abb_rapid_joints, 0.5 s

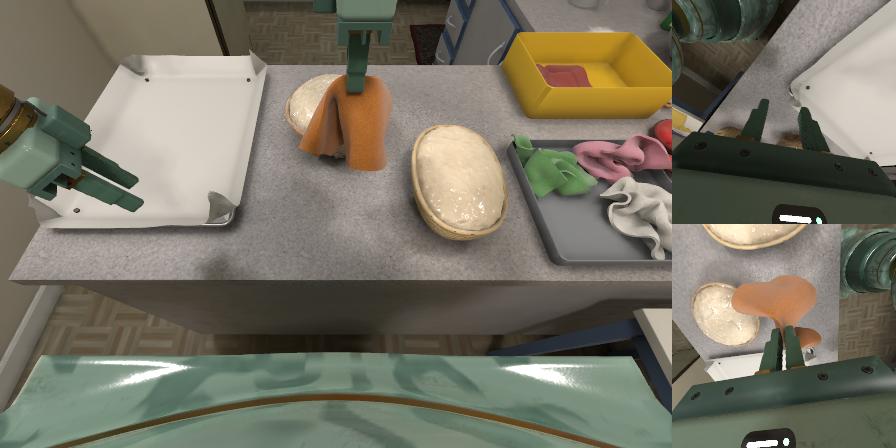R joints 107 15 -80 93 143 -126 33, 444 -23 290, 8 0 -100, -100 -1 -8, 6. L joints 126 83 -120 129 130 -84 10, 354 287 182, 8 -36 -93, 85 51 -13, 41. Torso joints 379. Base. Head 0 60. Camera 119 0 499, 50 0 -87, 0 -100 0
T_ROB_R: MoveAbsJ [107.4,15.1,-80.0,93.2,142.8,-126.4,33.5], vmax, fine, tool0;
T_ROB_R: g_MoveTo 6.3;
T_ROB_L: MoveAbsJ [126.2,82.6,-119.5,129.3,129.9,-83.7,9.7], vmax, fine, tool0;
T_ROB_L: g_MoveTo 40.8;
Set_torso [379.3];
Set_base [0.0,0.0,0.0];
Set_head [0.1,60.1];

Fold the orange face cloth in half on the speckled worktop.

T_ROB_R: MoveAbsJ [109.9,12.2,-79.0,87.0,146.8,-129.8,33.1], vmax, fine, tool0;
T_ROB_R: g_MoveTo 7.4;
T_ROB_L: MoveAbsJ [120.9,89.0,-119.3,132.3,123.9,-59.1,-8.4], vmax, fine, tool0;
Set_torso [378.0];
Set_base [0.0,0.2,0.0];
